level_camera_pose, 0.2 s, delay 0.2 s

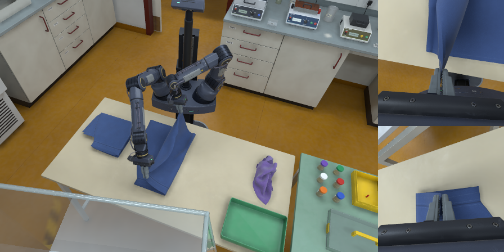R -177 1312 710, 14 83 -54, -87 36 32, 6. L 2 1206 1107, 22 97 -8, -91 23 33, 3. Base. Camera 1410, 4 77 63, 100 -5 0
R456828428514583446413536532006 L501802527522597492409523533003 B500500500

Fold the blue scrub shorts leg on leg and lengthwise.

R453831428529577443420552529007 L494806529533594488412535532000
